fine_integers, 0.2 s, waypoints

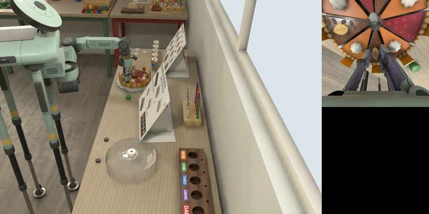R 588 234 69, 0 0 -100, 38 -93 0, 22. Base. Camera 369 -1531 1045, 21 80 -57, 97 -24 2
58777,23371,6876,-30787,-6065,-8,2170,0,0,0

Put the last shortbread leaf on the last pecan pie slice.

58774,23386,6868,-30819,-6086,85,2942,11,-5,-1
